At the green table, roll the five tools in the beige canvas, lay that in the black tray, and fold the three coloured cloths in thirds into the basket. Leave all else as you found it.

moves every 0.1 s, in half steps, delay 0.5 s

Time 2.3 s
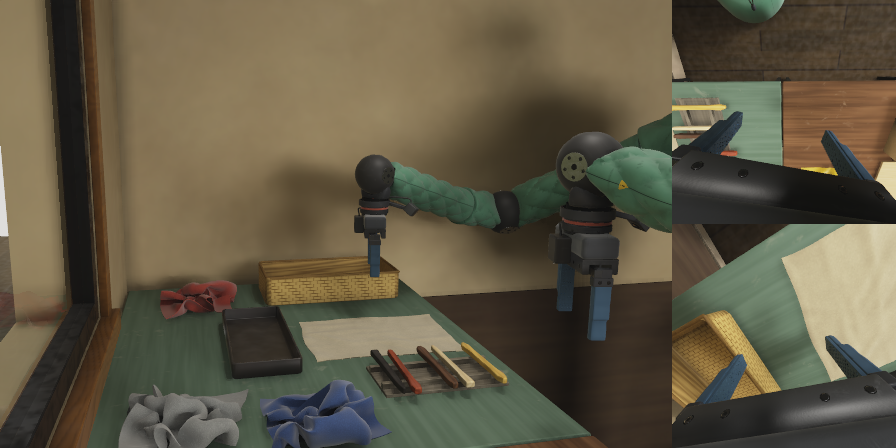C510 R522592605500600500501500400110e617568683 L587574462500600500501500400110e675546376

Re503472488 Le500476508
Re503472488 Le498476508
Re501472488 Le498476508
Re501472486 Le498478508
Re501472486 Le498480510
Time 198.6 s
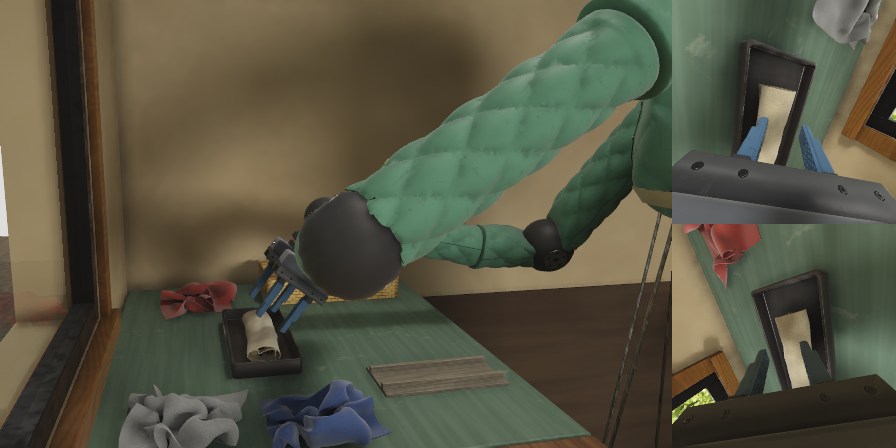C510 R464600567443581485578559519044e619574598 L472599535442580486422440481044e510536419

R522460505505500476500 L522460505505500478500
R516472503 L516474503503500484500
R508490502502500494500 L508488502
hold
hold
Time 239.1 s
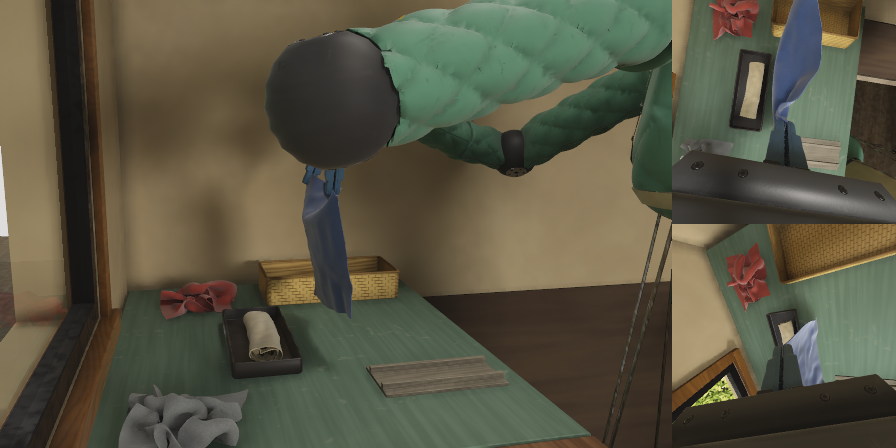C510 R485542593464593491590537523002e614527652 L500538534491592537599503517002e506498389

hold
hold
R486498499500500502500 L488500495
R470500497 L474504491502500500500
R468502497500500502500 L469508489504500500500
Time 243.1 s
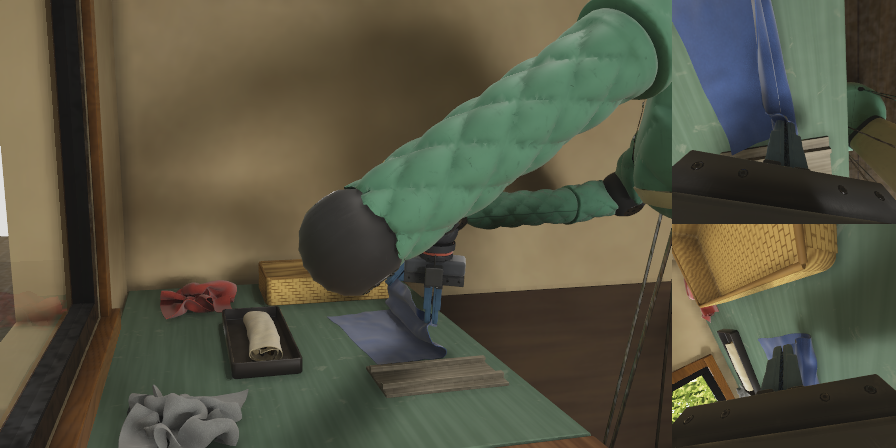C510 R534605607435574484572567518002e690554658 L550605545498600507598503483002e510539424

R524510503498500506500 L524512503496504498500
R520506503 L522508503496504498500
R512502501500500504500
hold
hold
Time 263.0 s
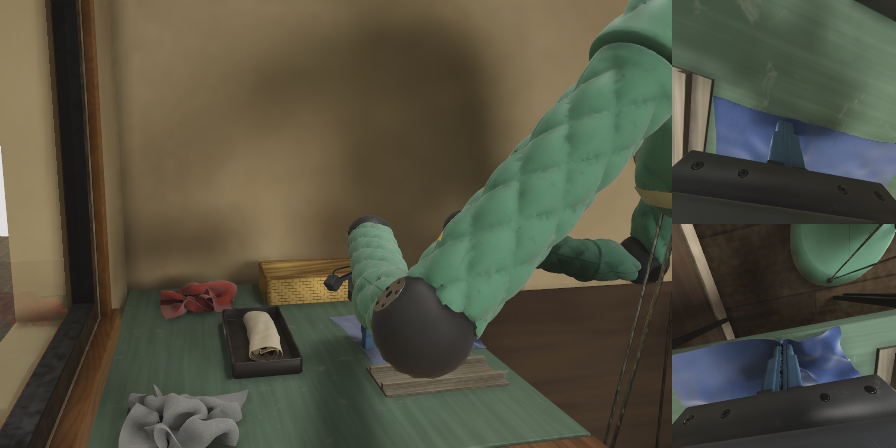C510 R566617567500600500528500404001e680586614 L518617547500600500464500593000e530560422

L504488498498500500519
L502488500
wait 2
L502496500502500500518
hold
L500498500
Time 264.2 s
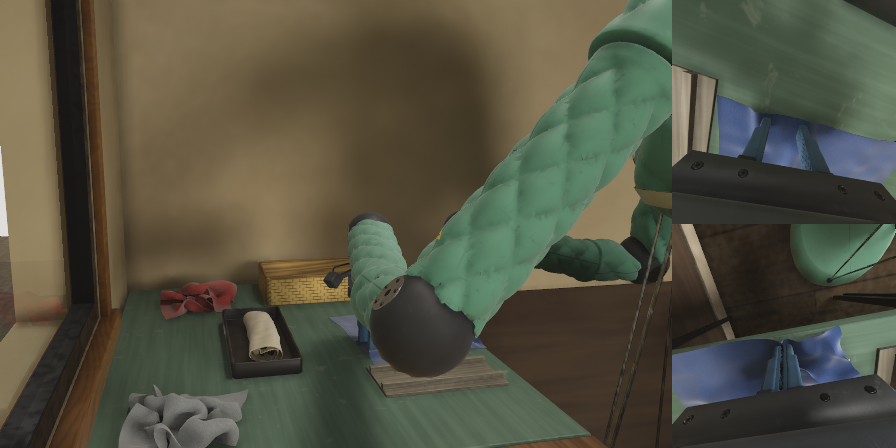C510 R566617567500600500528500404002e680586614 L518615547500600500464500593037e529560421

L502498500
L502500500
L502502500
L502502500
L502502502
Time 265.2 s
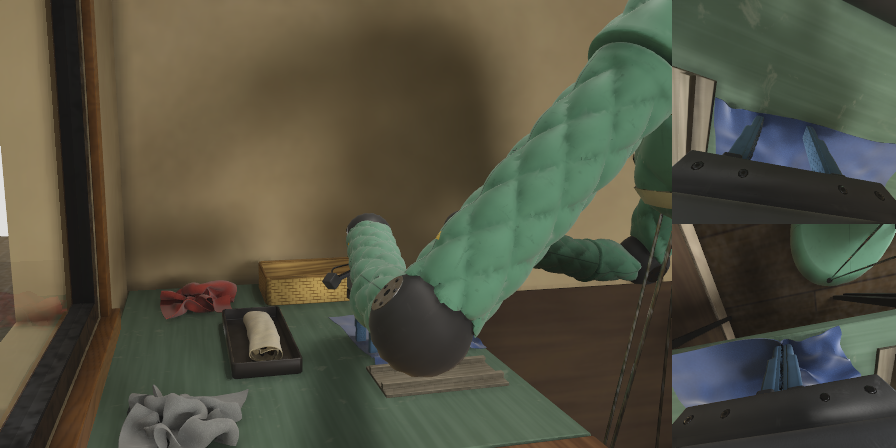C510 R566617567500600500528500404002e680586614 L517616547500600499464501593056e529560422

hold
L502500500
L502504500
L502508500
L502508500
hold
L502508500500500500500
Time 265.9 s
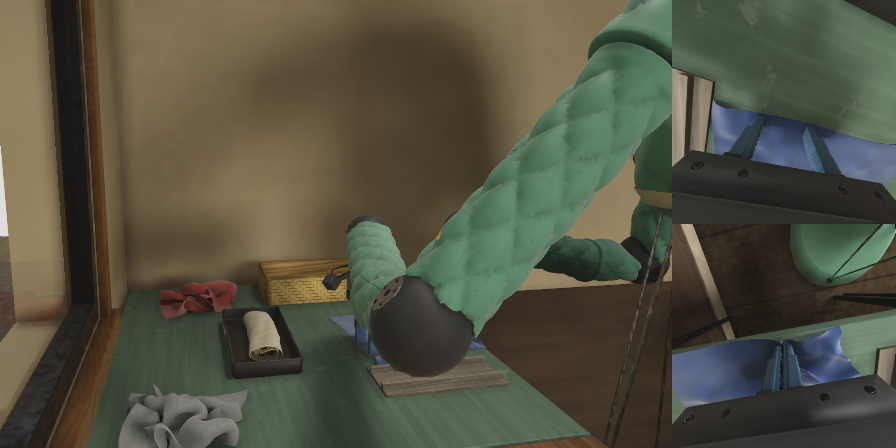C510 R566617567500600500528500404002e680586614 L517616547500600499464501593056e529560422

hold
L502506500
hold
hold
L502504500500500500496
hold
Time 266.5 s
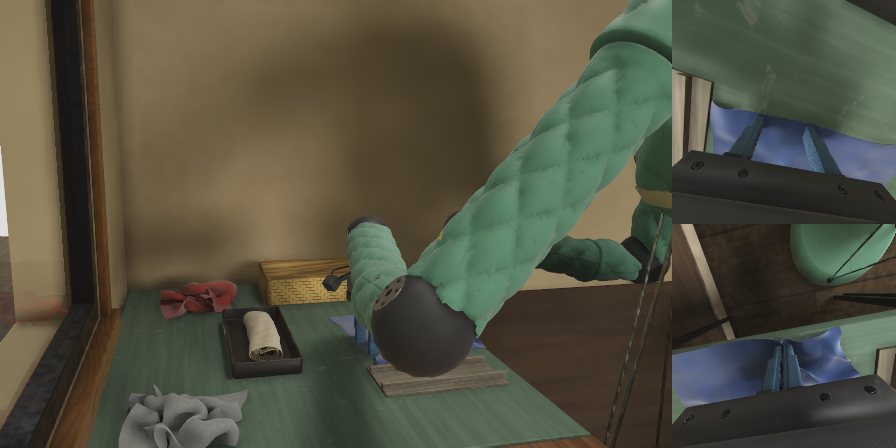C510 R566617567500600500528500404002e680586614 L517617547500600500464500593056e529560422

L502506500500500500496
hold
L504506500500500500496
L504504500
L504504500500500500496
L502506500
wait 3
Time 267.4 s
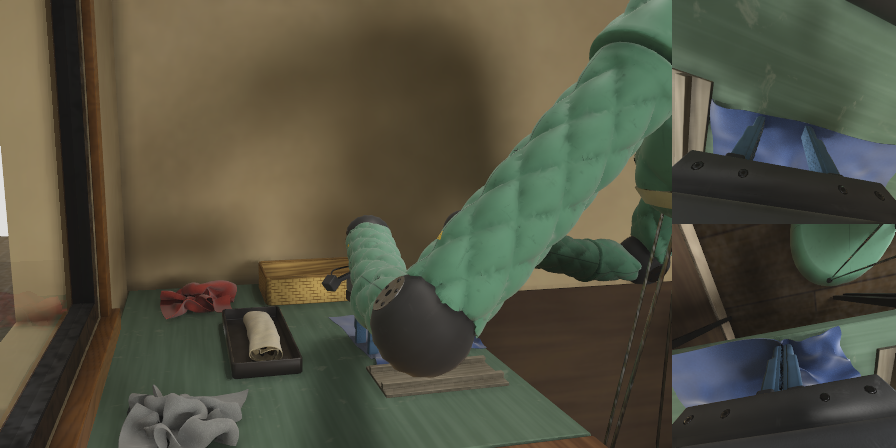C510 R566617567500600500528500404002e680586614 L517617547500600500464500593050e529560422

hold
hold
hold
hold
hold
hold
hold
L502504500
hold
hold
L504506500
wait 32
L502504500500500500496
hold
L504506500
hold
hold
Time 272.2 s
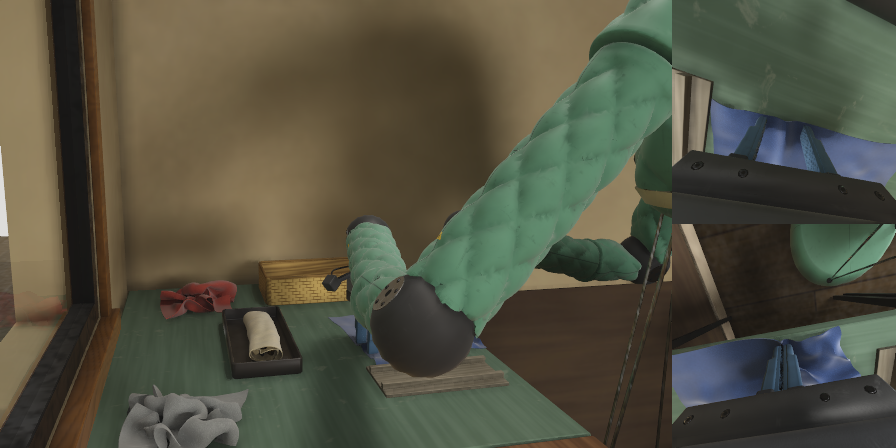C510 R566617567500600500528500404002e680586614 L517617547500600500464500593048e529560422

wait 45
L504506498500500500496
hold
L502506500500500500496
L502506500500500500497
hold
hold
L504504500500500500497
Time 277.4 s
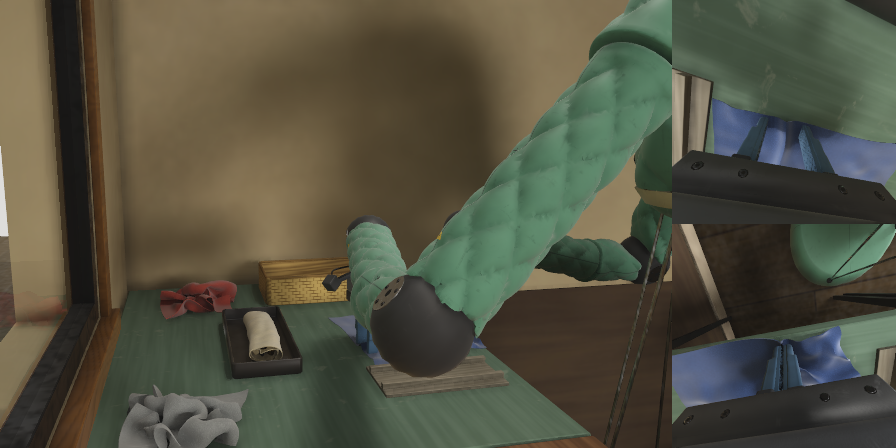C510 R566617567500600500528500404002e680586614 L517617547500600500464500593041e529560422

hold
L502506500
hold
L504506500500500500496
hold
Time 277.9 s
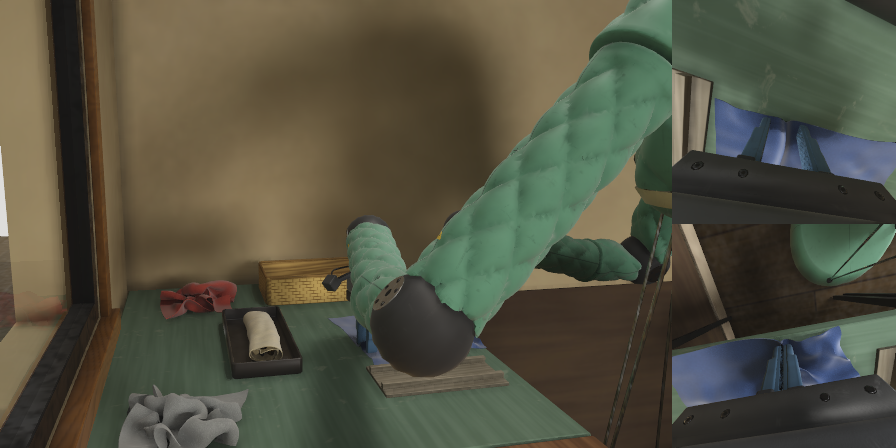C510 R566617567500600500528500404002e680586614 L517617547500600500464500593035e529560422

hold
hold
L504506498500500500496
hold
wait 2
L502506500498500500496
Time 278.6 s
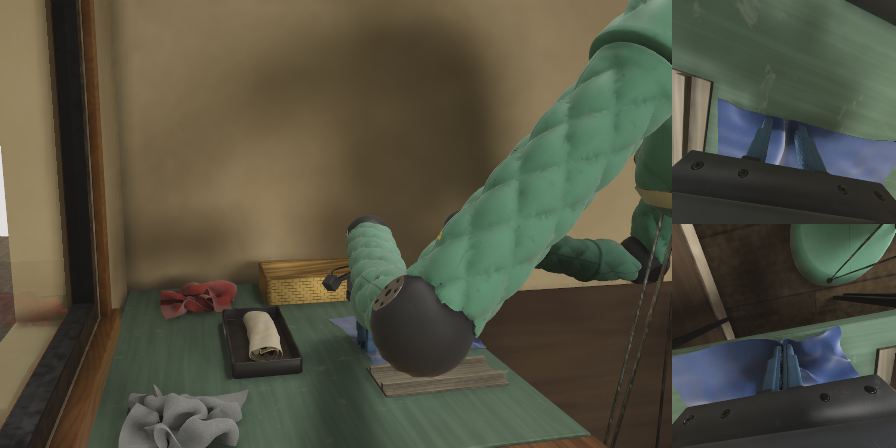C510 R566617567500600500528500404002e680586614 L517617547500600500464500593031e529560422

hold
L502506500500500500500
hold
L502506500500500500496
hold
hold
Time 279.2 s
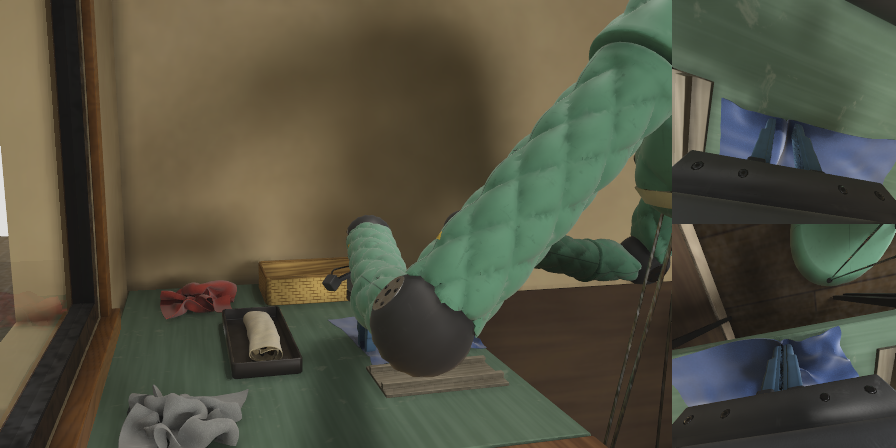C510 R566617566500600500528500404002e680586614 L517617547500600500464500593024e529560422

hold
L504504498500500500496
hold
L502506500500500500497
hold
L504506500500500500497
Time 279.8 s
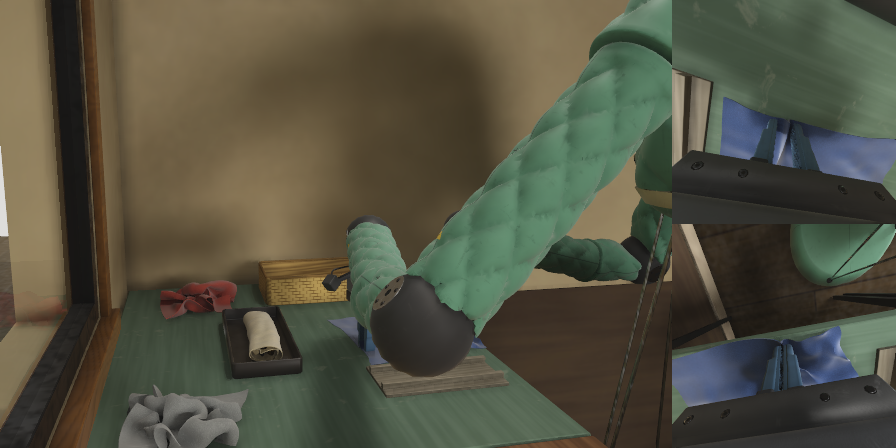C510 R566617567500600500528500404002e680586614 L517617547500600500464500593020e529560422

hold
hold
hold
L502506498498500500497
L502506498498500500497
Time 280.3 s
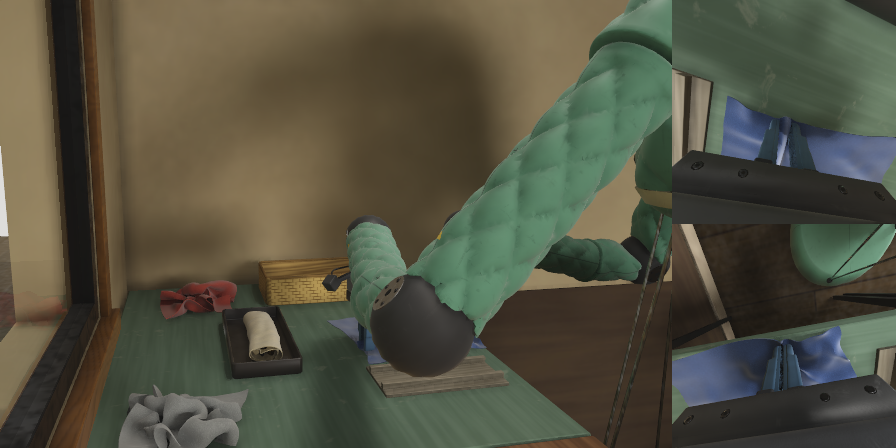C510 R566617566500600500528500404002e680586614 L517617547500600500464500593012e529560422

L502506500500500500497
hold
hold
hold
L502504498500500500497
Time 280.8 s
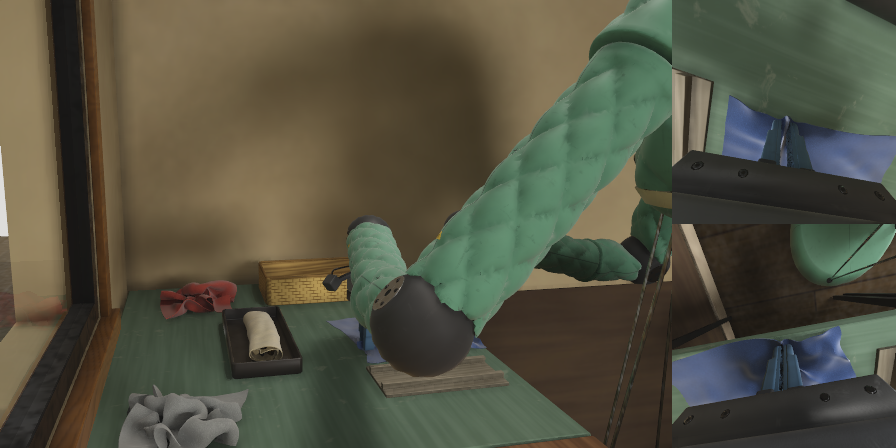C510 R566617567500600500528500404002e680586614 L517617547500600500465500593009e529560422

hold
L502506498
hold
hold
L502506498498500500505
hold
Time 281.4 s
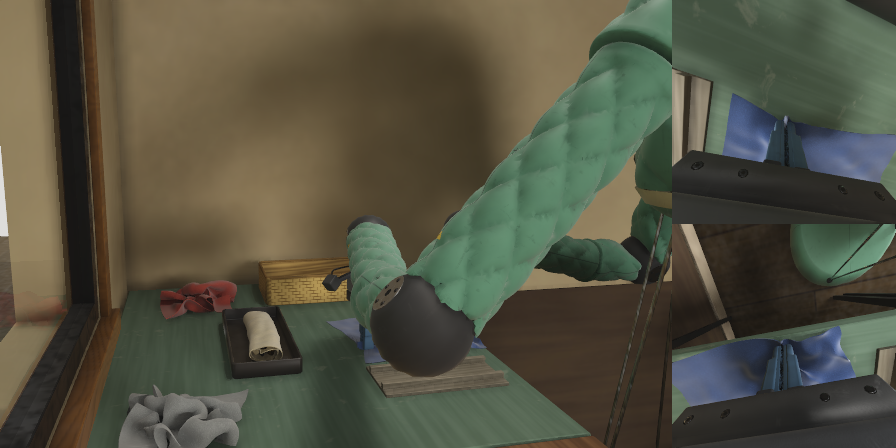C510 R566617567500600500528500404002e680586614 L517617547500600500464500593002e529560422

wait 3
R504494500500500502500 L502498498
R504484500498500504500 L502490498
R504474502498500504500 L500480500
R504468502498500504500 L498472500500502500500
R504466500498500506500 L496470500
R502466500498502506500 L496470502500502500500
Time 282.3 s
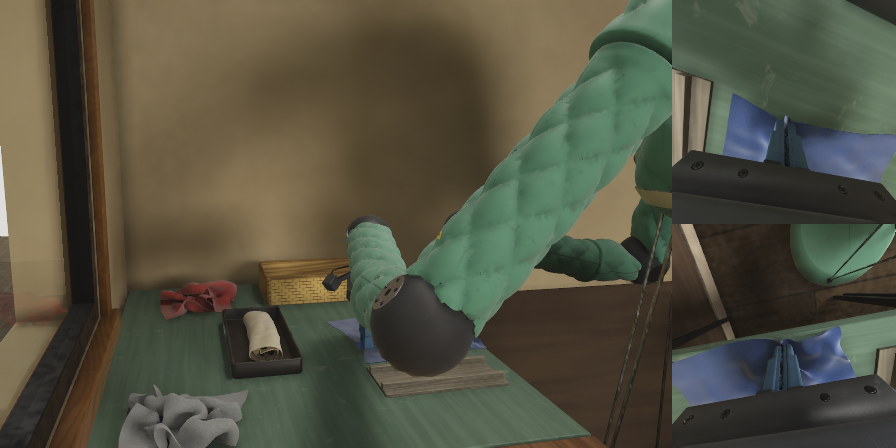C510 R566617566500600500528500404002e680586614 L517617547500600500464500593002e529560422

R500464502498502506500 L492466504500502500500
R494462504498500508500 L486462507500504500500
R488458507498500508500 L476458509
R484454509498500508500 L471456513500504500500
R481452513496502508500 L465452516500504502500
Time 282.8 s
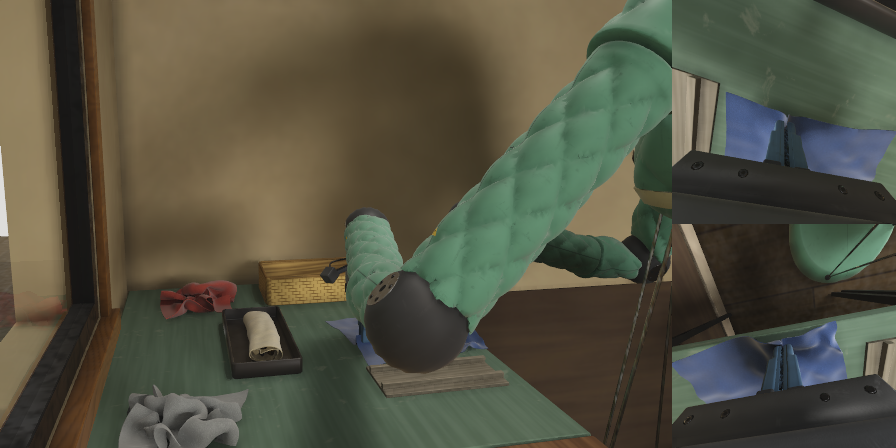C510 R567610566496600499528500404002e681586615 L516612547500600500465500594002e527558422

R479450515496502508500 L461450520500504502500
R477450515498502508500 L459450520500504502500
R477450517498500508500 L459450522500504502500
R479452519498500508500 L459452520498504502500
R481456517498502506500 L461454520498504502500
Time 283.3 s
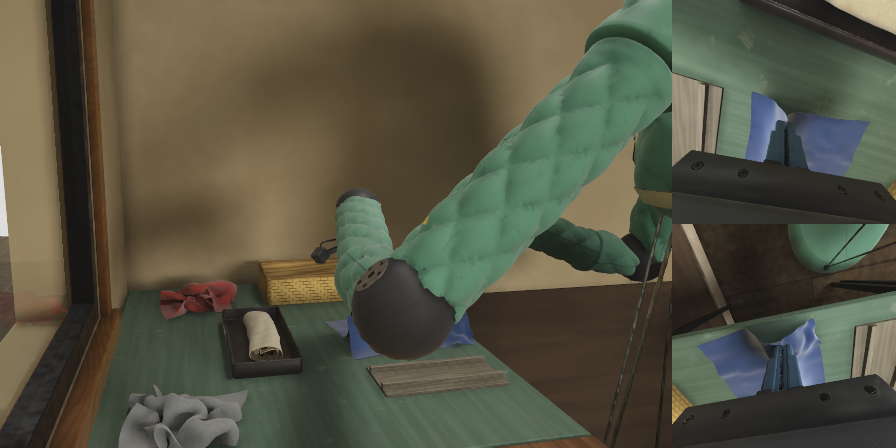C510 R563600568489599497527500404002e679585617 L511602549501600500468500595002e522554425

R483456519500502506500 L463454522
R485460519500500504500 L467458520500502502500
R487460521500500504500 L465458522502502504500
R487462521500502504500 L465460520
R487460523502502504500 L467460522502502504500
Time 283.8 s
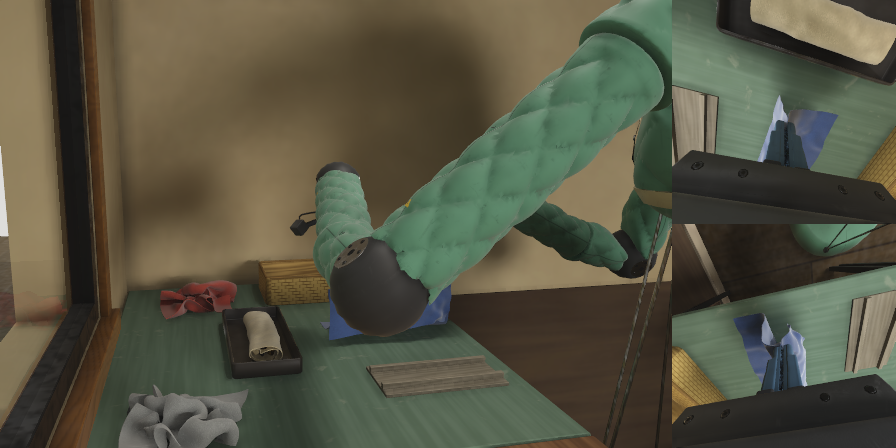C510 R556587572480598495526500403002e673583619 L501590555501600500472501596002e516549432

R489464523502502504500 L469462521
R489464523502502504500 L467462522502500504500
R487464525502500504500 L467460524504500506500
R489466527504500504500 L467464524
R489466527504502504500 L467464524504500506500
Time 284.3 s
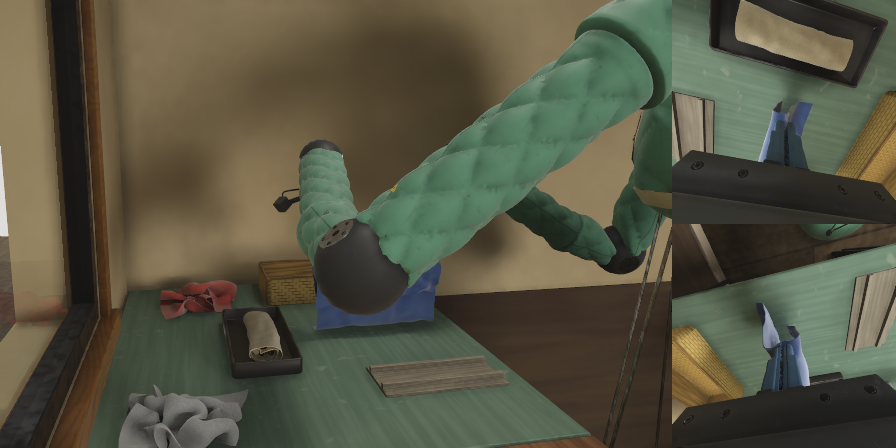C510 R550577576473596494525501403002e668581622 L493580561501600501474499597002e512545438

R489468529504502502500 L467466524504500506500
R489470527504502502500 L471468523504500506500
R497480518 L479476515
L490490502500500504500
hold
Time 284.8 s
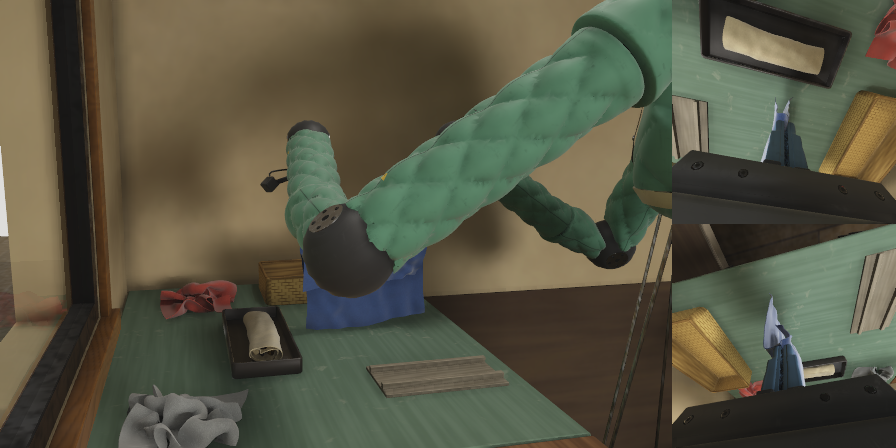C510 R544569582467594496524504403002e664579625 L486571567501600504475496597002e508542444

L494496496
hold
hold
hold
hold
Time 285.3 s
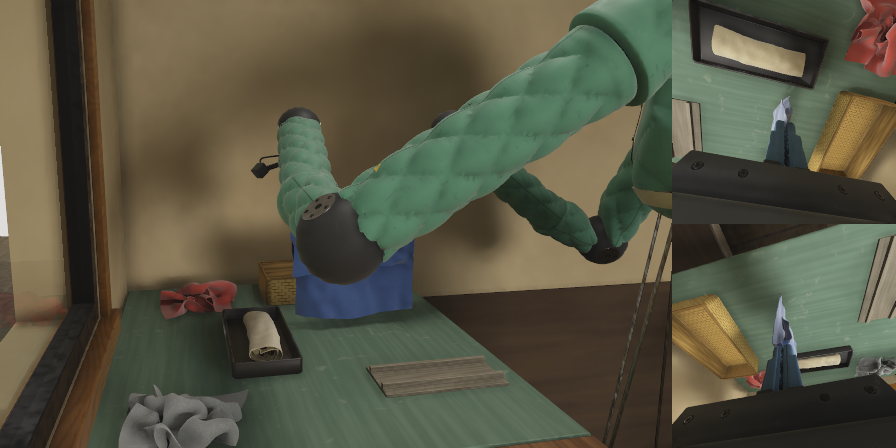C510 R541564586464593498523506403002e662577627 L483567571500600507476493597002e507540447

hold
hold
hold
hold
hold
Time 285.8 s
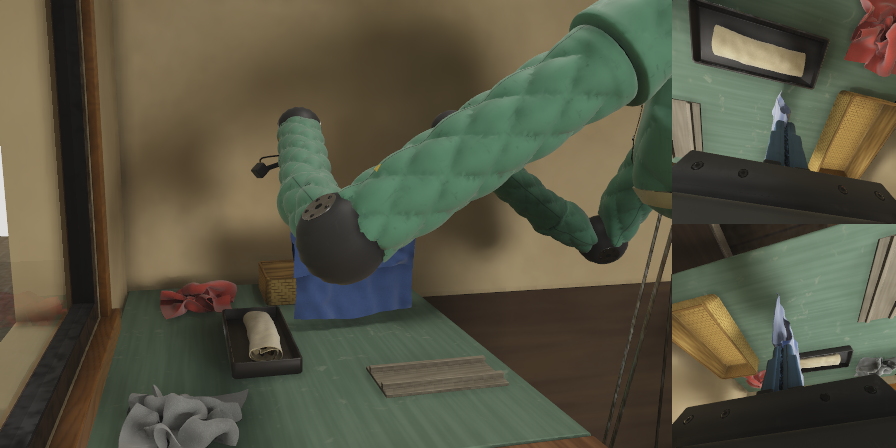C510 R541564586464593498523506403002e662577627 L483567571500600507476493597002e507540447

hold
hold
hold
hold
hold
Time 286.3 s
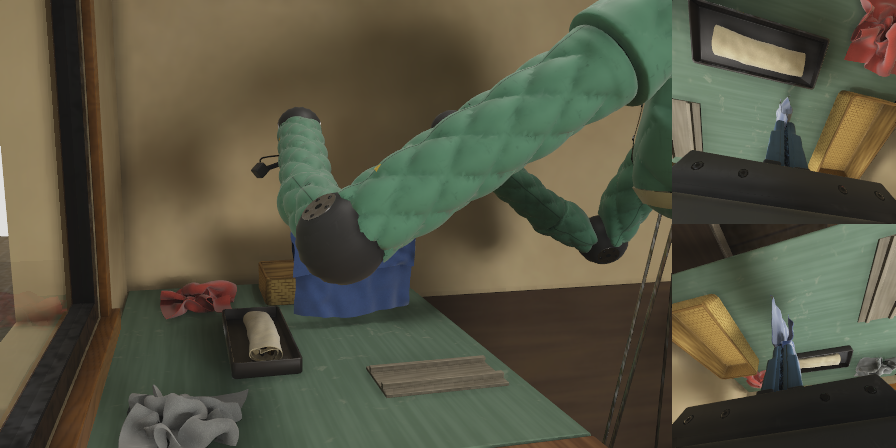C510 R541564586464593498523506403002e662577627 L483567571500600507476493597002e507540447

hold
hold
hold
hold
hold
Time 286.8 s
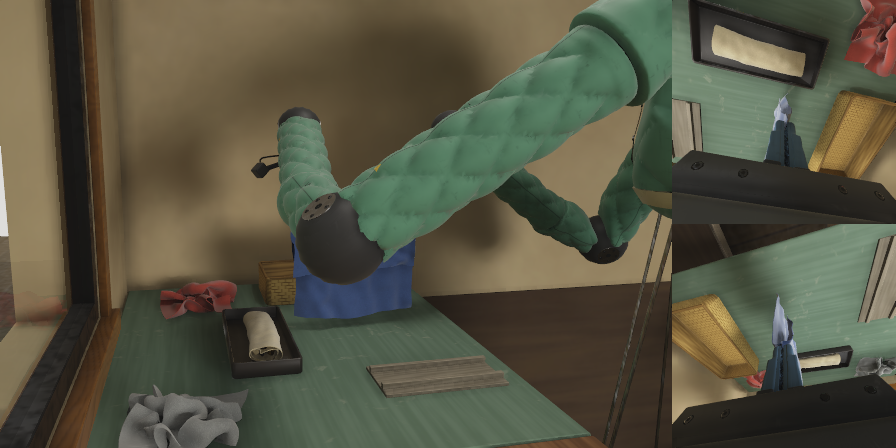C510 R541564586464593498523506403002e662577627 L483567571500600507476493597002e507540447

hold
hold
hold
hold
hold
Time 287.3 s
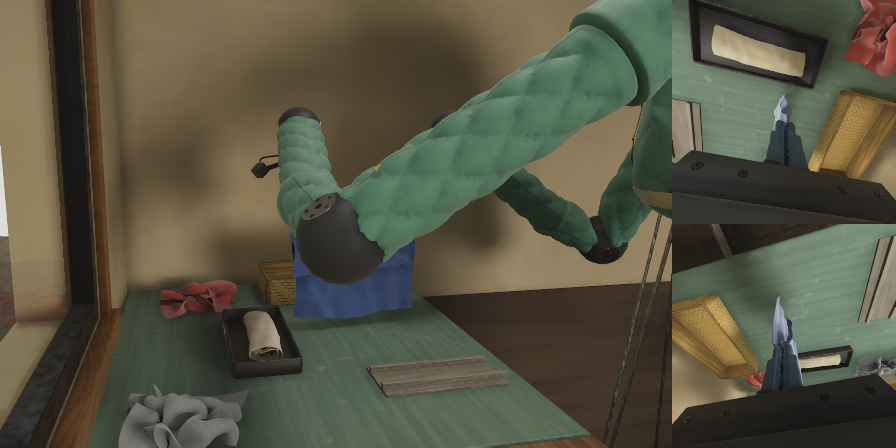C510 R541564586464593498523506403002e662577627 L483567571500600507476493597002e507540447

hold
hold
hold
hold
hold
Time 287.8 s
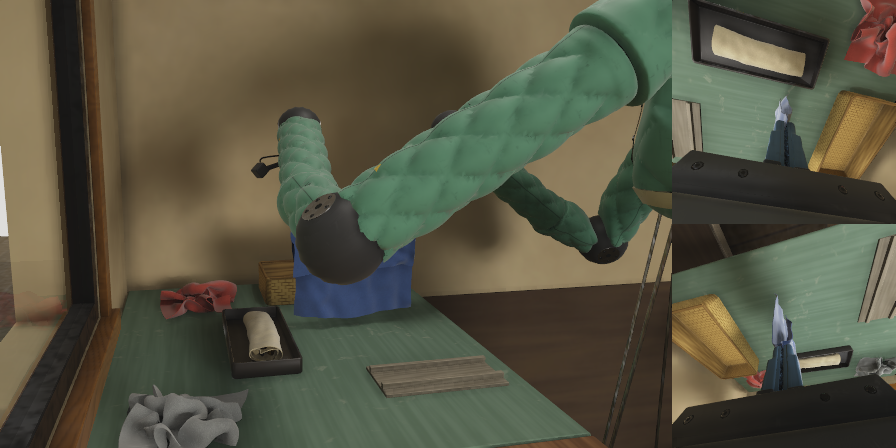C510 R541564586464593498523506403002e662577627 L483567571500600507476493597002e507540447

R503480514502500498500 L492480510502500504500
R495464526504502500500 L491466524e496496534
R490458535506502502500 L489458533504498506500
R490464535 L490464535504498506500
R490466537504500502500 L490466537504500504500
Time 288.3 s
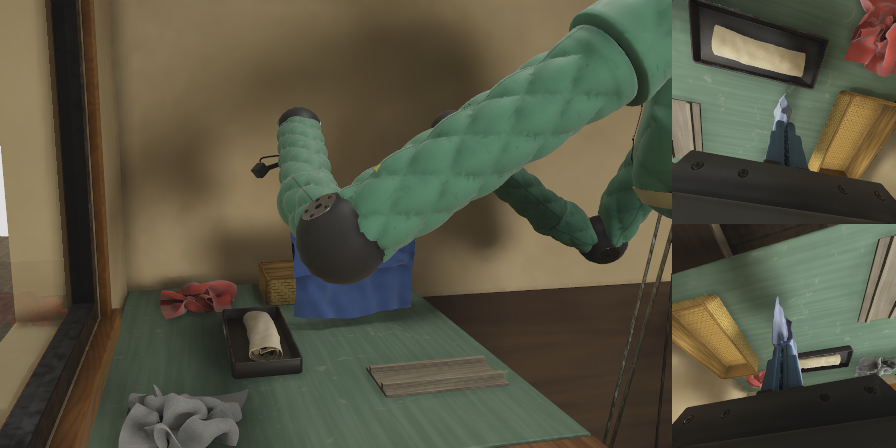C510 R541564586464593498523506403002e662577627 L483567571500600507476493597002e507540447

R492470538504500502500 L492470538504500502500
R492474542504502504500 L492474540504500502500
R490476546504502504500 L490476546506500504500
R490480548504502504500 L490480548
R490480550504500504500 L488480551504500502500
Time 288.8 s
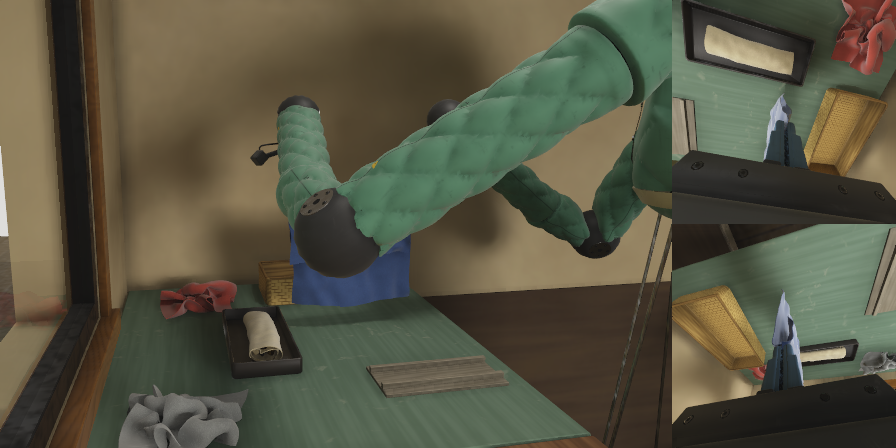C510 R537556592462592500522510403002e657573631 L481559578498599510476490597002e505538455

R490482550504500504500 L488482551504500502500
R488486553504500502500 L488486551506500502500
R490490552504502502500 L490488550
R490492550 L488492547502498502500
R490494548 L490494548
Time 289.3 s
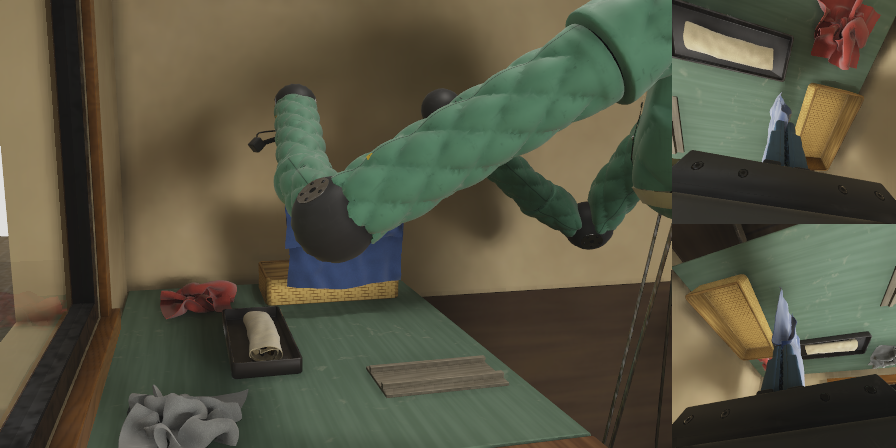C510 R534551604459591504521514403002e657569637 L478554590497599514476486596002e504536465

R490496550 L490494548
R490498552e496488510 L490496550
R490498552502500498500 L488498549
R490500546502500496500 L488498547
R492500542 L490500540
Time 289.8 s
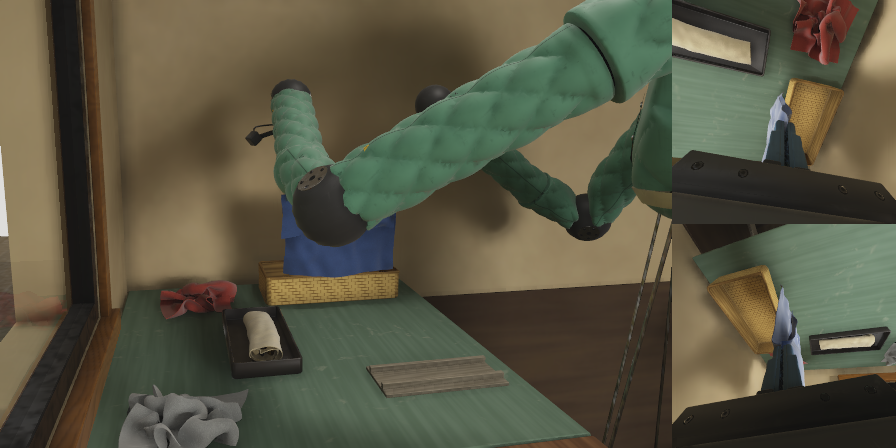C510 R530549617457590506520516403002e658565642 L474552603497599516476484596002e504533477

R494500534502500496500 L491500532
R497500524 L495500522
R499502514502502496500 L497502514
R498506508 L498506506
R498512504502500496500 L498512504
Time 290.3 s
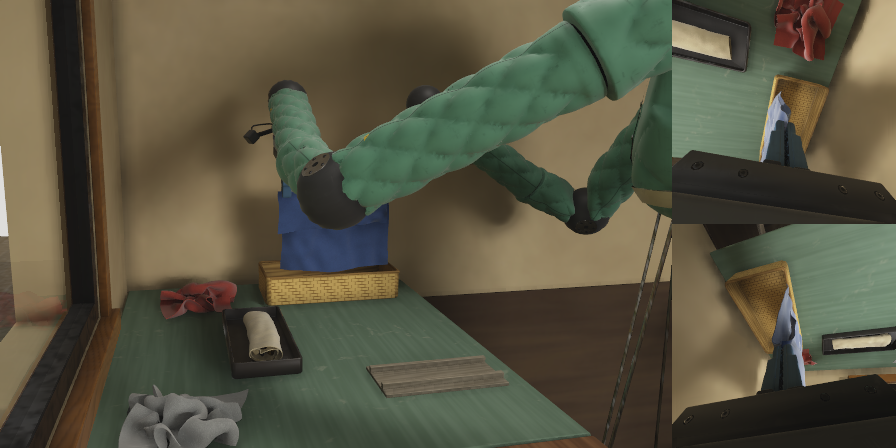C510 R527549630458591507521516404002e658561646 L471552616497599516476484596002e505529490

R500518504502500494500 L498518504
R500522504 L498522502
R500526504502500496500 L500526502
R502532502502500494500 L500530500
R502534500502502494500 L500532500
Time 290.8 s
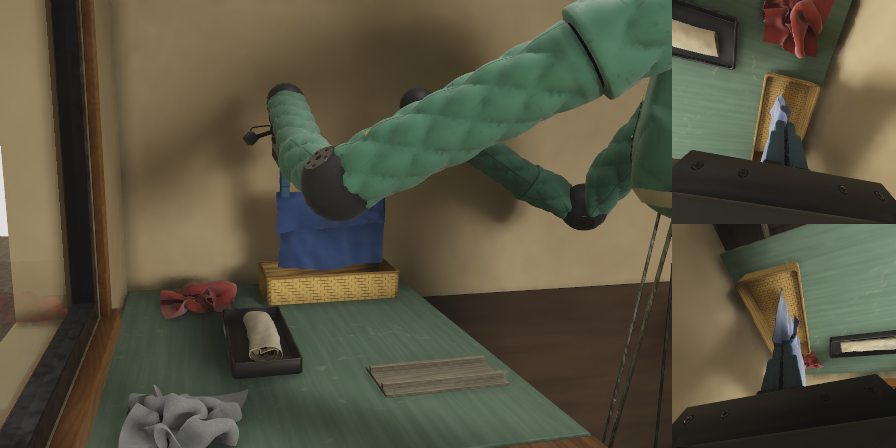C510 R526551636460592507520517404002e658560647 L470554622496599516476483596002e506529494

R502536498502502494500 L500536500
R502534498502500494500 L500534498
R502520498 L500522496
R502506498
hold
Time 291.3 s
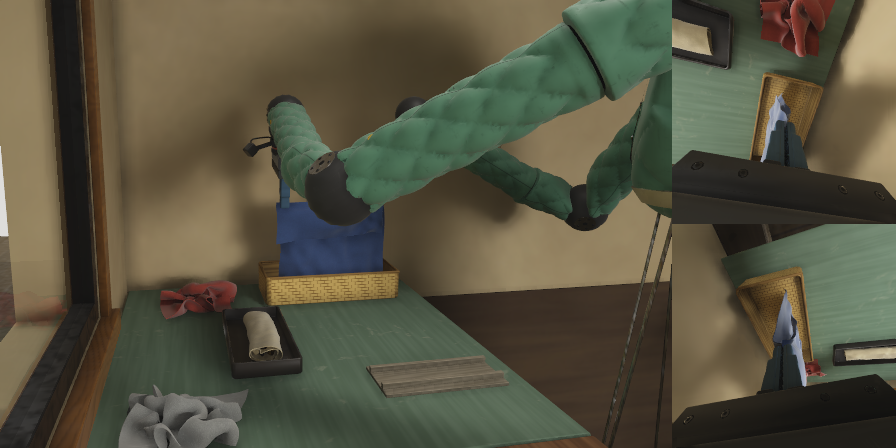C510 R526558637465593508521517404002e659561646 L470561623496599516476483596002e507531494

L500496496
hold
hold
hold
hold
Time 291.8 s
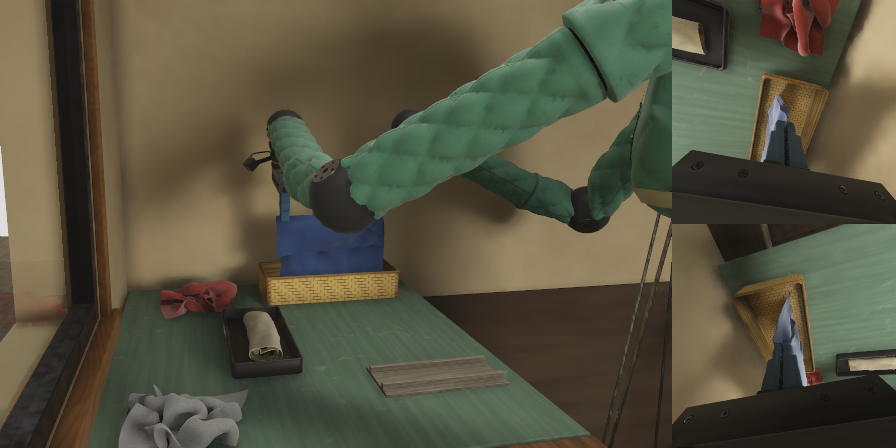C510 R526564637467594509522517404002e659562646 L470567623496599516476483596002e508533494

hold
hold
hold
hold
hold
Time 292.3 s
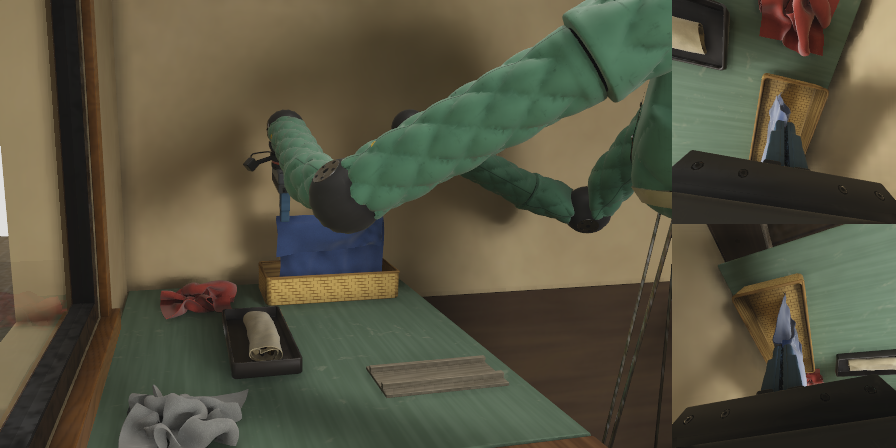C510 R526564637467594509522517404002e659562646 L470567623496599516476483596002e508533494

hold
hold
R502506490500500498500 L502502490
R503514482498500496500 L501508484498502500500
R503516482 L501512482496502500500
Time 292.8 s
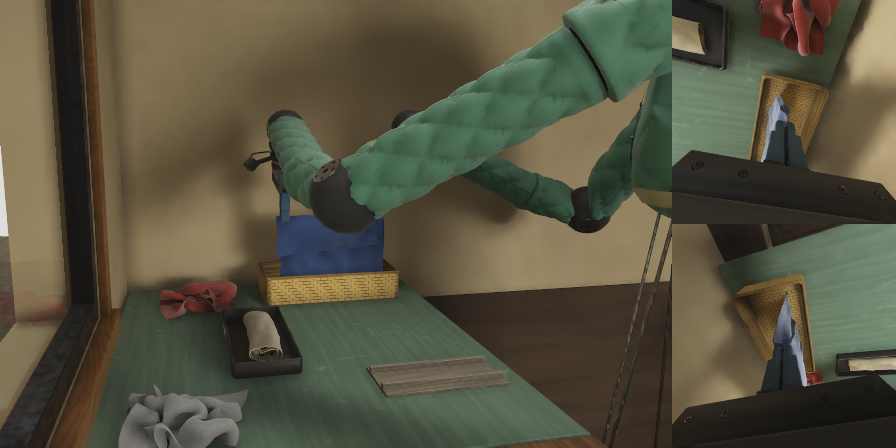C510 R526564637467594509522517404002e659562646 L470567623496599516476483596002e508533494

R501514486498500496500 L501510488496500500500
R502512490 L502508492
R502510494 L500506496
R500508500500500498500 L500506498
R500504504 L498504504
